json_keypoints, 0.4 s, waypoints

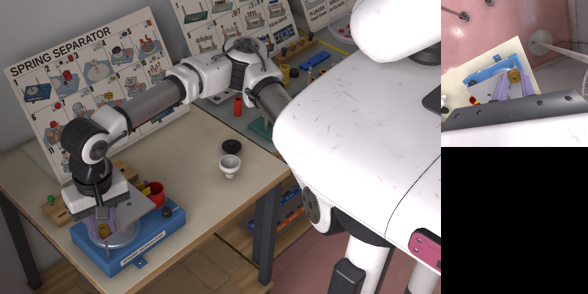R 596 238 136, 0 1 -100, 20 98 0, 24. Base. Camera -70 582 989, 53 -53 -67, -70 -71 0
{"arm": {"points": [596.3, 237.3, 256.4, 591.4, 216.5, 136.3, 600.4, 259.4, 136.5]}, "base": [0.0, 0.0, 0.000]}

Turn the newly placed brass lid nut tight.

{"arm": {"points": [597.3, 238.7, 256.7, 581.3, 230.9, 136.8, 611.4, 246.8, 136.6]}, "base": [-0.1, 0.1, 0.001]}
